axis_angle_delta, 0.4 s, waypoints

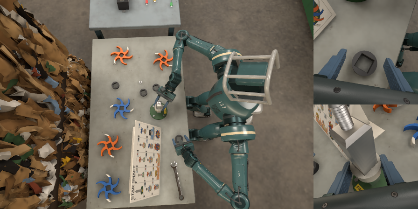R 446 0 122, 49 66 -57, 81 -59 0, 52. L 322 203 46, 17 -65 -74, -97 -26 1, 72. Base. Camera 487 308 1332, -2 -26 -97, -100 4 1

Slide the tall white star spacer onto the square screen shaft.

right position: 0.1 0.0 -6.6; rotation: -0.32 -0.43 -0.84 0.1; gripper: 4.2
left position: 0.0 0.0 0.0; rotation: 0.05 0.49 -0.87 0.2
